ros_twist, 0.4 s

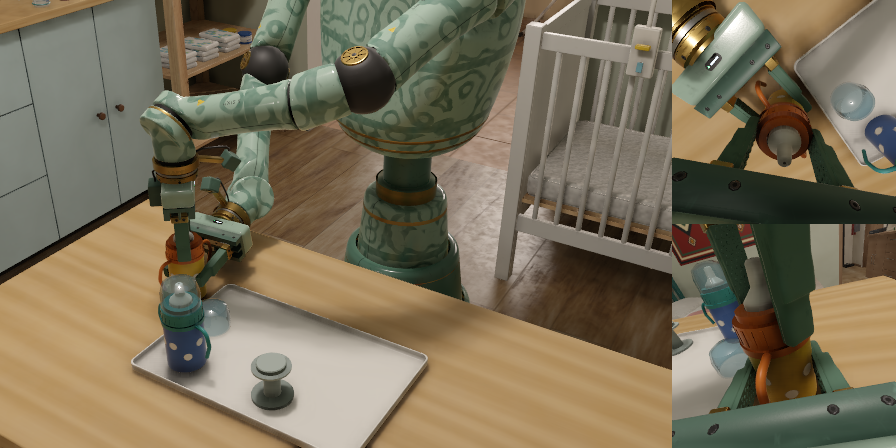R 538 76 44, 86 46 -19, 47 -88 0, 53. L 536 75 100, 0 0 -100, 45 89 0, 56. Base. Camera 979 1089 763, -51 -70 -50, -81 59 1

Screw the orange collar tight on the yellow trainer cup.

right_twist: {linear: {x: 0.000, y: 0.000, z: 0.000}, angular: {x: 0.00, y: 0.00, z: 0.00}}
right_gripper: {position: 0.043}
left_twist: {linear: {x: 0.000, y: 0.000, z: 0.000}, angular: {x: 0.00, y: 0.00, z: -0.02}}
left_gripper: {position: 0.075}
cmd_vel: {linear: {x: 0.000, y: 0.000}, angular: {z: 0.000}}
